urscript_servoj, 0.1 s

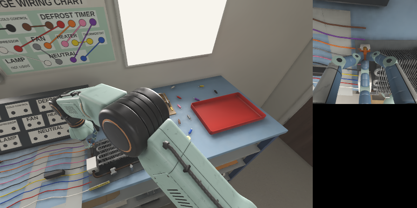R joints -37 43 66 -7 62 155, 480 378 51, 0 1 -100, -43 -90 -1, 2, tips 0 -9 146, 7 5 146, -7 4 146. Torso joints 210. Base. Camera 54 185 633, 69 -22 -69, -30 -95 0
servoj([-0.6501, 0.7490, 1.1604, -0.1151, 1.0869, 2.7064])
rq_move(252)
set_thumb([0.000, -0.009, 0.146])
set_index([0.007, 0.005, 0.146])
set_middle([-0.007, 0.004, 0.146])
set_torso([0.210])
set_base([0.000, 0.000, 0.0000])

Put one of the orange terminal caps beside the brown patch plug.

servoj([-0.6497, 0.7421, 1.1576, -0.1145, 1.0951, 2.7055])
rq_move(240)
set_thumb([0.000, 0.009, 0.136])
set_index([-0.014, -0.010, 0.130])
set_middle([0.012, -0.007, 0.132])
set_base([0.000, 0.000, -0.0001])
